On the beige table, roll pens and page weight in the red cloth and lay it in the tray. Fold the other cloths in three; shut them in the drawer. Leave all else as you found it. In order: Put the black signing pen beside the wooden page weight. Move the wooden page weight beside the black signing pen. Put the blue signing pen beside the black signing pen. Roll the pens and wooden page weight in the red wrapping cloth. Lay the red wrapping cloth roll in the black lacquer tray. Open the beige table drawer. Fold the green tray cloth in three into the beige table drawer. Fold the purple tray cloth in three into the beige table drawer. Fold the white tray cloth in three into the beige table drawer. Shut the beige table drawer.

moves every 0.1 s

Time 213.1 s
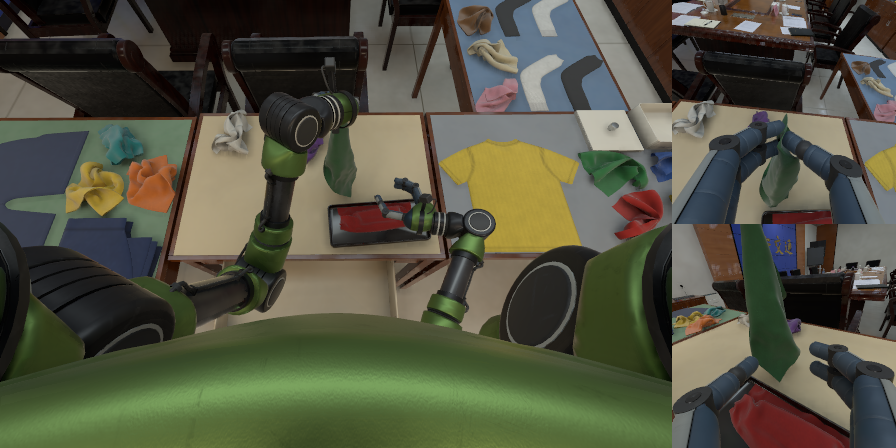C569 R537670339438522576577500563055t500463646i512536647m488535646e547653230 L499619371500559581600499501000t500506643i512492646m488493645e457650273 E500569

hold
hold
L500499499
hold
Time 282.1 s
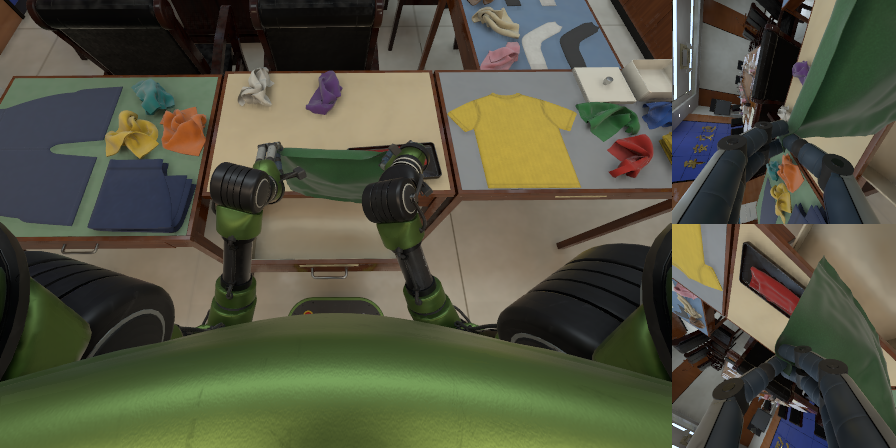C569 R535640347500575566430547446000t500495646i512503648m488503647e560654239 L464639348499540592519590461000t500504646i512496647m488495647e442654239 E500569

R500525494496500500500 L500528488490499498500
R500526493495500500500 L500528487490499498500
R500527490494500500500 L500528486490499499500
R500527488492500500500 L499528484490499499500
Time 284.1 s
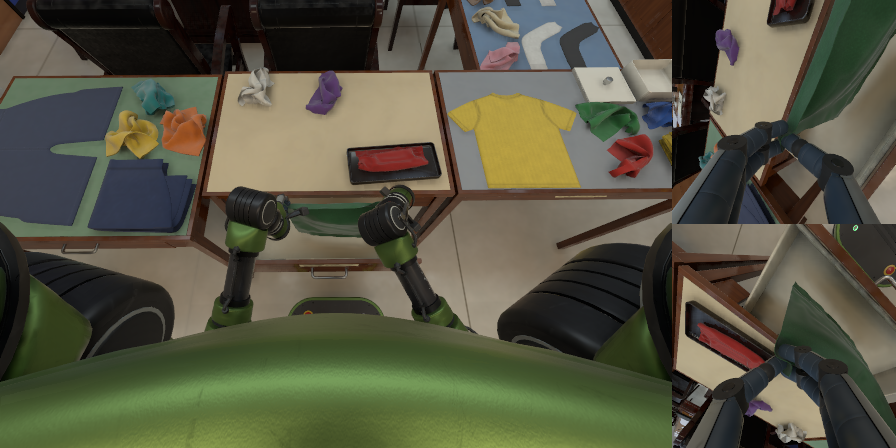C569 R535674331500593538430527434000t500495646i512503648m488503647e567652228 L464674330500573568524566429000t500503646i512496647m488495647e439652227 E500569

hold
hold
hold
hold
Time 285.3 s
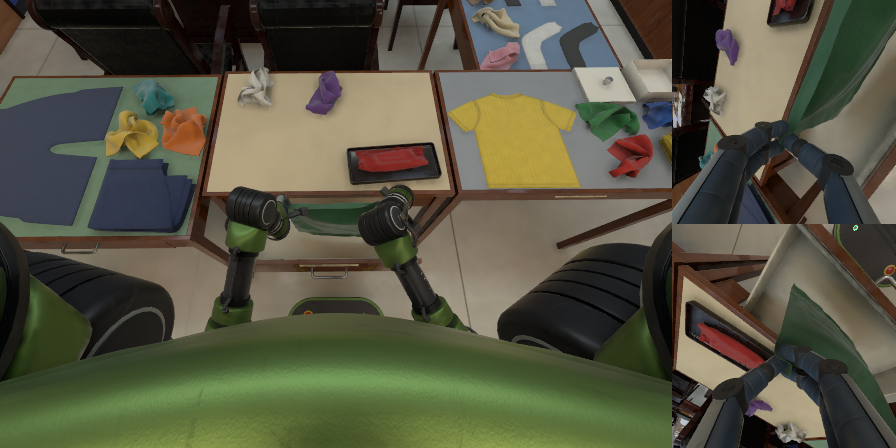C569 R535674331500593538430527434000t500495646i512503648m488503647e567652228 L464674330500573568524566429000t500503646i512496647m488495647e439652227 E500569

hold
hold
R500506495 L500505495499500500500
R500511491 L500511491498500500500
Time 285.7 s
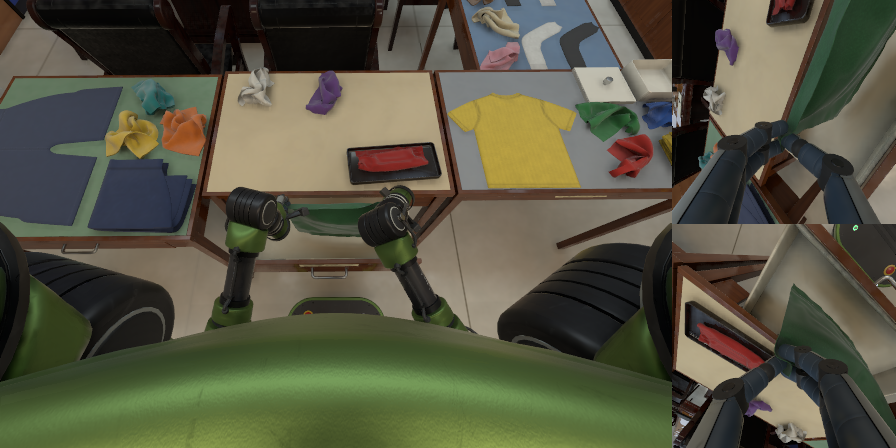C569 R535675330500593538430527434000t500495646i512503648m488503647e567652228 L464675329500574568524566429000t500503646i512496647m488495647e439652226 E500569

R500516488 L500516489497500500500
R500516489 L500517490
R500516494 L500516495498500500500
R500515499 L500515500498500500500
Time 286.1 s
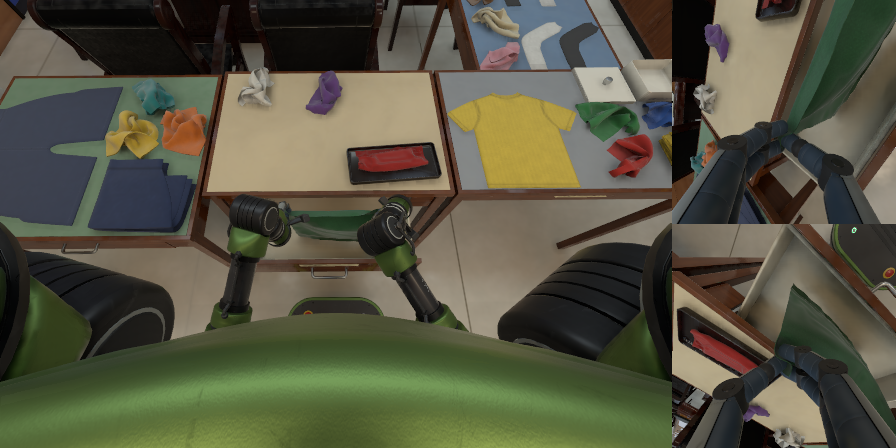C569 R535680328500593538430527434000t500495646i512503648m488503647e570651225 L464680327500575566524564427000t500503646i512496647m488495647e438651224 E500569

R500514505 L500515505
R500513509 L500513510498500500500
R500512512 L500512513
R501511514 L501511514498500500500
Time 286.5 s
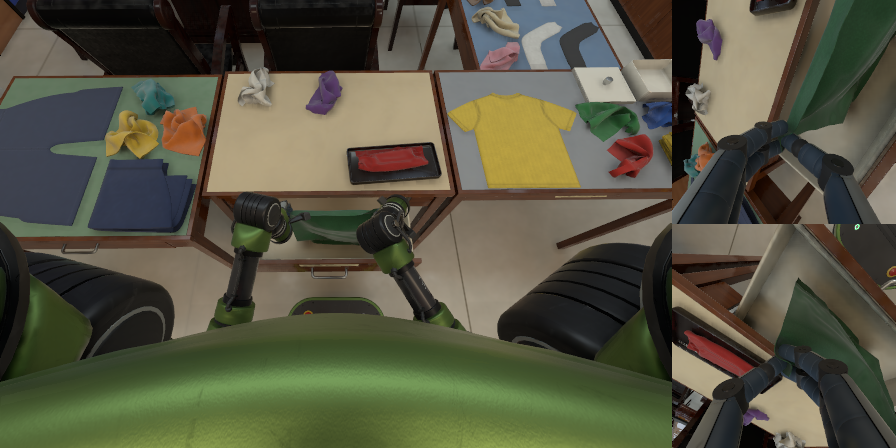C569 R535685330500593538430527434000t500495646i512503648m488503647e569651226 L464685330500577564524562425000t500503646i512496647m488495647e439652226 E500569

R501510515499500500500 L501511515498500500500
R501510516 L501510516498500500500
R501510517499500500500 L501510516498500500500
R501511516 L501510516498500500500
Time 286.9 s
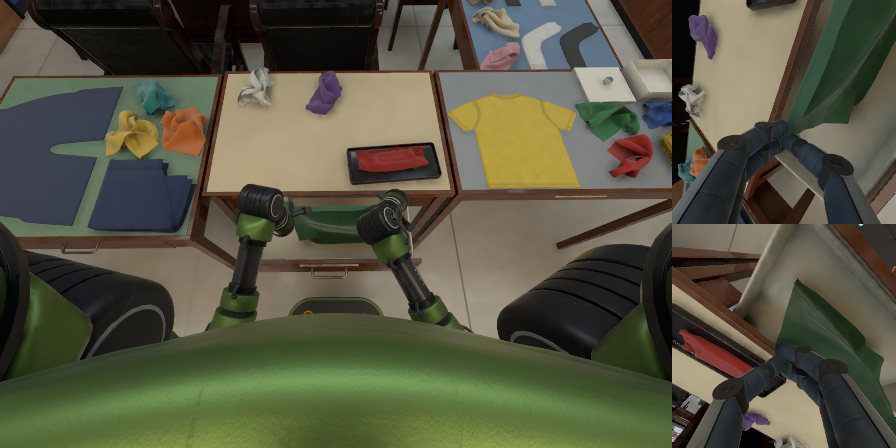C569 R536688336500593536430526434000t500495646i512503648m488503647e566652229 L464688335500578562524560424000t500503646i512496648m488495647e441653231 E500569

R501512516 L501512516498500500500
R501513516499500500500 L501513517498500500500
R501514516 L501514516498500500500
R501515516 L501515516498500500500
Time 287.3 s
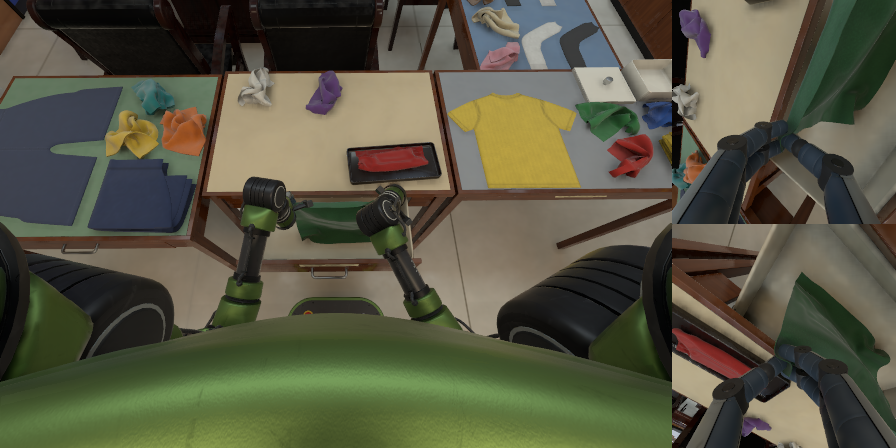C569 R536693341500593536430525434000t500495646i512503648m488503647e563653233 L464693341500580560524558423000t500503646i512496648m488495647e443654237 E500569

R501516516 L501516515497500500500
R500515516 L501516516
R501516516 L501516516497500500500
R501516516500500500500 L501515516
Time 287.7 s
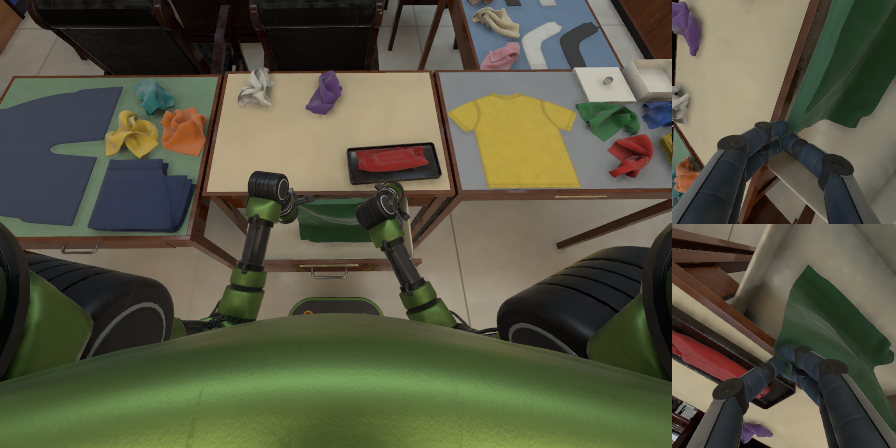C569 R536698347500594535430525434000t500495646i512503648m488503647e560654237 L465699346500582557524556421000t500503646i512496648m488495647e444655243 E500569

R501516515 L501515516497500500500
R501516515 L501515515
R501515516 L501516516498500500500
R501515515499500500500 L501515515498500500500
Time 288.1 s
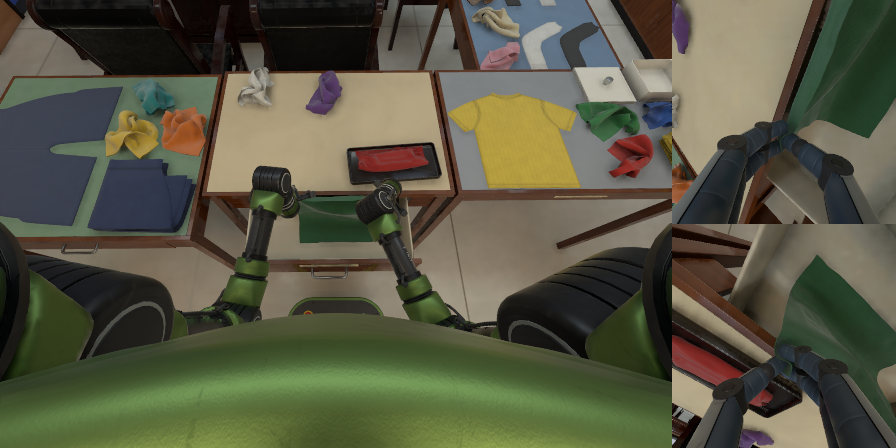C569 R537704352500594535430525433000t500495646i512503648m488503647e558654241 L465704352500583555524554419000t500503646i512496648m488495647e445655250 E500569

R500510510 L500510511
R500505505 L500505505499500500500
hold
hold
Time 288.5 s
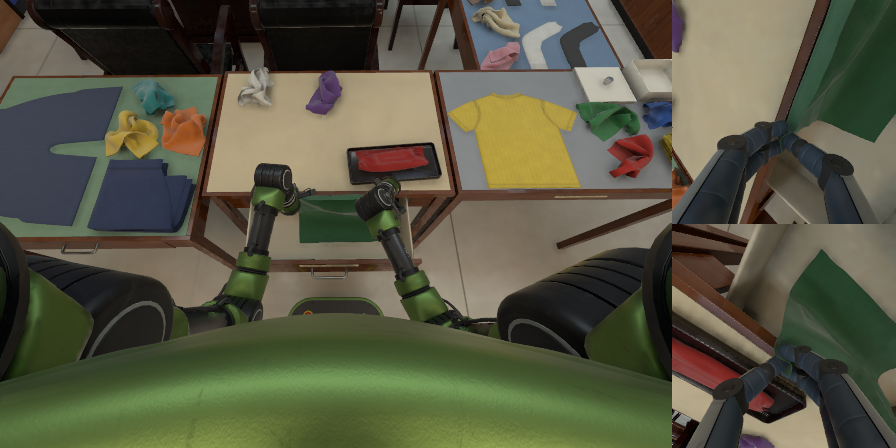C569 R537706354500594534430524433000t500495646i512503648m488503647e557655243 L465706354500584554524553419000t500503646i512496648m488495647e446654253 E500569

hold
hold
hold
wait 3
R501496495 L501497495
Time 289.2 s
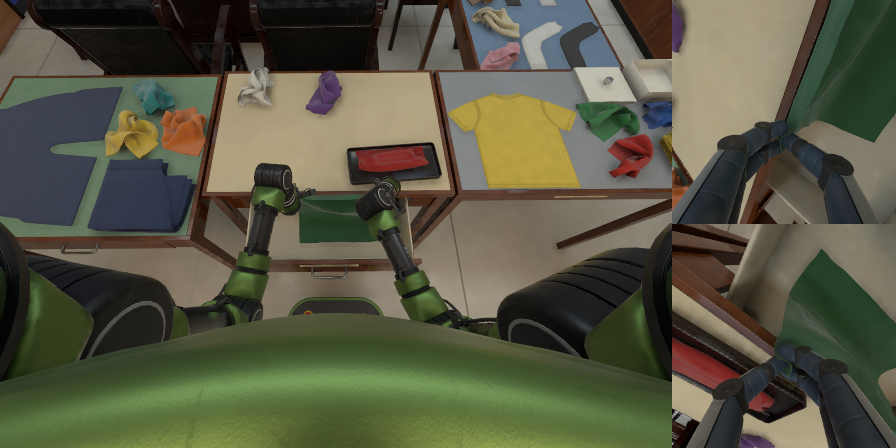C569 R537706354500594534430524433000t500495646i512503648m488503647e557655243 L465706354500584554524553419000t500503646i512496648m488495647e446655253 E500569

R501494490 L501494491
R501493487 L501492487
R501494484 L501493485
R501497483 L502496483
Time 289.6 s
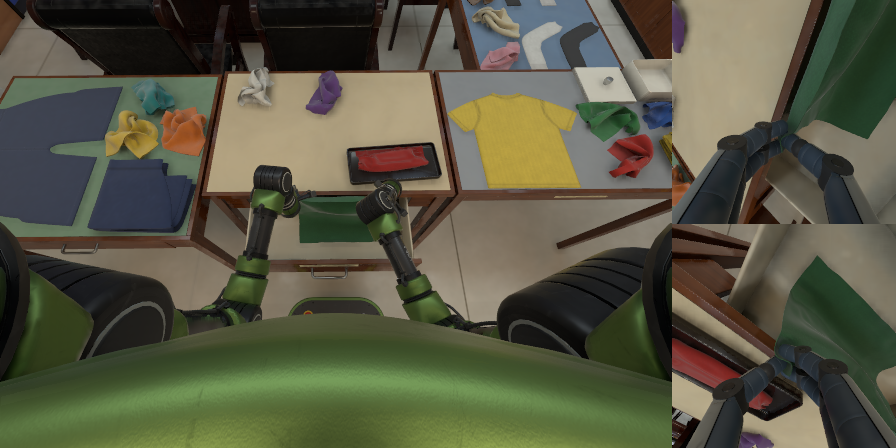C569 R537704351500594534430524433000t500495646i512503648m488503647e558654240 L465704351500584554524553419000t500503646i512496648m488495647e445655250 E500569

R501500482 L502500482
R502504482 L502504482
R502507482 L501507481
R502510482 L501509482499500500500
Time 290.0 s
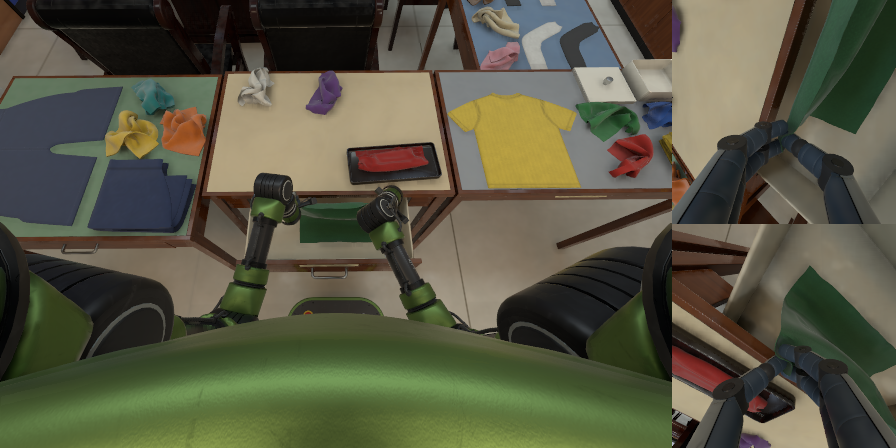C569 R537705346500594534430524433000t500495646i512503648m488503647e560654236 L466705345500584554524553419000t500503646i512496648m488495647e444655245 E500569

R501511482 L501511482
R501512483 L502513484498500500500
R501514484499500500500 L501514484
R501515485 L501514485498500500500
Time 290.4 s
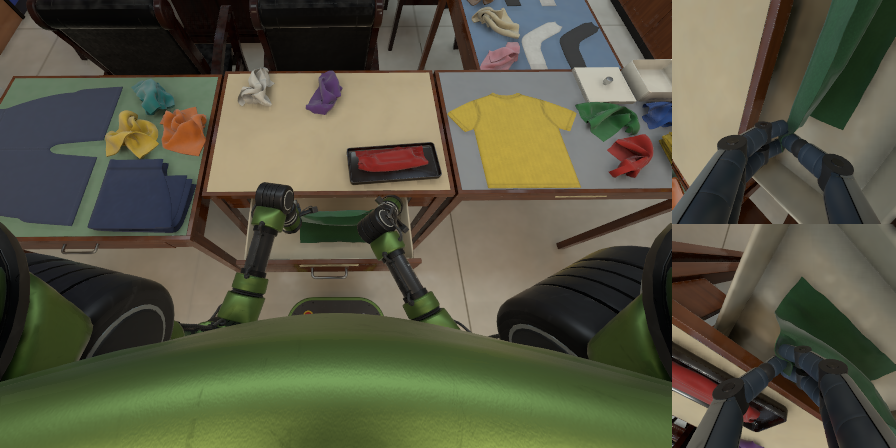C569 R538709340500594534430524433000t500495646i512503648m488503647e563653232 L466709340499585553524551418000t500503646i512496648m488495647e443654241 E500569

R501515485 L501514485
R501515484499500500500 L501515484498500500500
R501514485 L501515484498500500500
R501514484 L501514485498500500500
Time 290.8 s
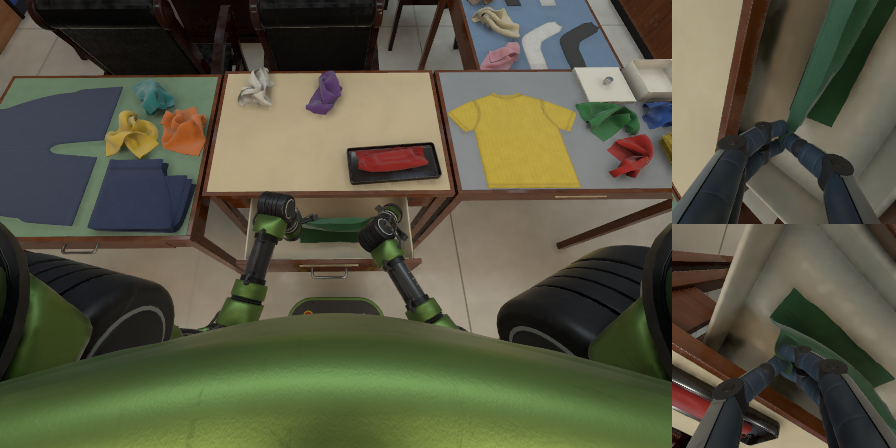C569 R538714336500594533430523433000t500495646i512503648m488503647e564652229 L467714335499586551524550417000t500503646i512496648m488495647e442654237 E500569

R501515484499500500500 L501514485498500500500
R501515485 L501515484498500500500
R501515485 L501515484498500500500
R501514485499500500500 L501514485
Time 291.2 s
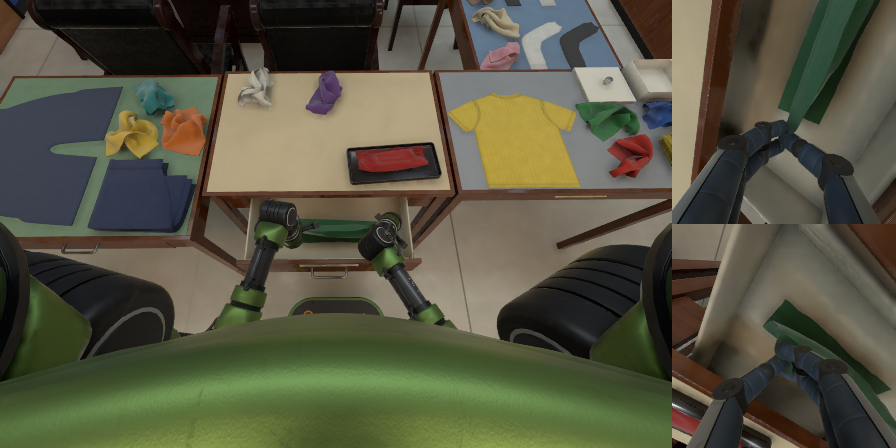C569 R538719331500595532430523433000t500495646i512503648m488503647e566652227 L467719330499587549524548416000t500503646i512496648m488495647e441654235 E500569

R501515484 L501514485498500500500
R501515485 L501514485
R500514486 L501514485498500500500
R500509490 L501510489
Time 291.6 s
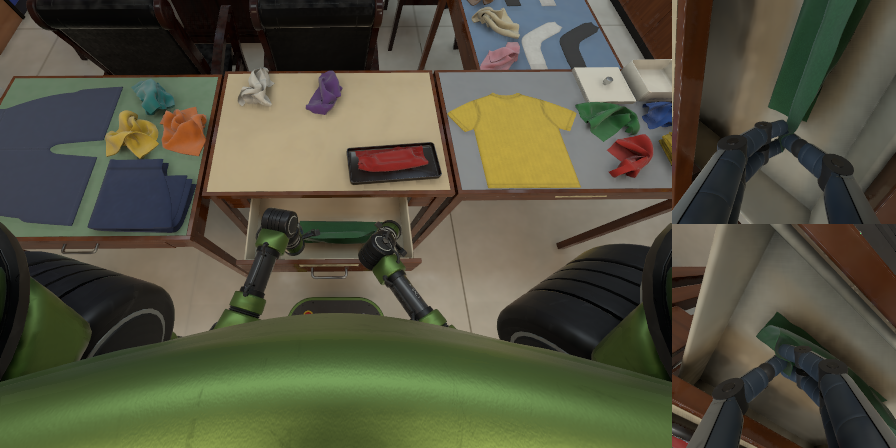C569 R539724326500595532430522433000t500495646i512503648m488503647e568651225 L467724325499588547524546415000t500503646i512496648m488495647e440653232 E500569

R500505494
hold
hold
hold
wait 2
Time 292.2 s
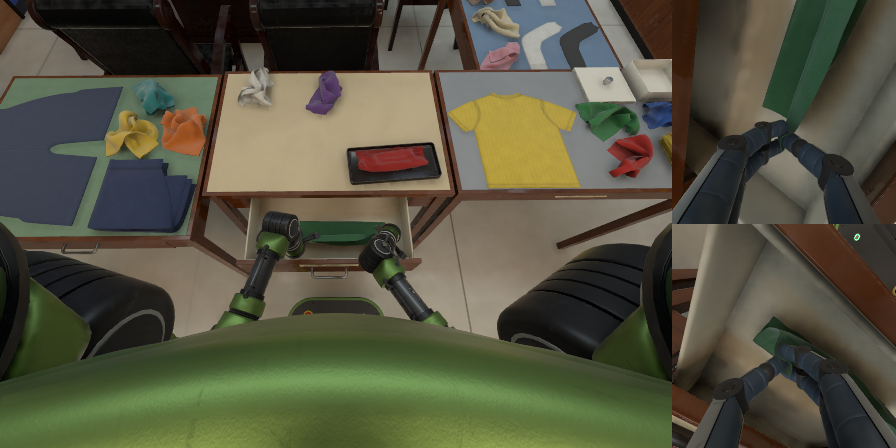C569 R539726325500595532430522433000t500495646i512503648m488503647e569651225 L468725324499588547524545414000t500503646i512496648m488495647e440653231 E500569

R501506501499499500500 L500504504498502500500
R501512503498498500500 L499508509496503501500
R501516507496497499500 L499511513494504502500
R501515510496496499500 L500512515493504502500
